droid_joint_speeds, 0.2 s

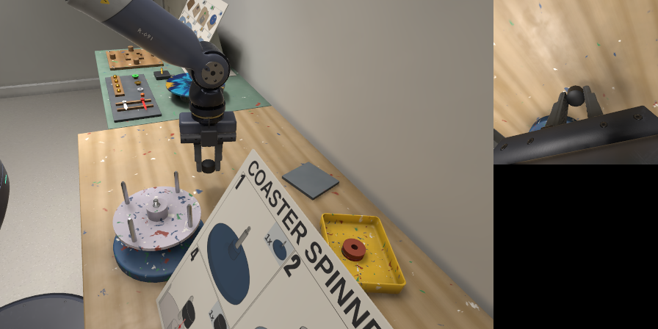R joints 2 51 76 0 53 -78, 575 -14 65, 0 0 -100, 97 -23 0, 29. Torso joints 547. Base. Camera 408 -563 496, 34 72 -60, 92 -39 6

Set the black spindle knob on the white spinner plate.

[0.15, -0.47, 0.23, 0.00, 0.22, -0.78, 0.85, 0.000, 0.000, 0.000, 0.00]
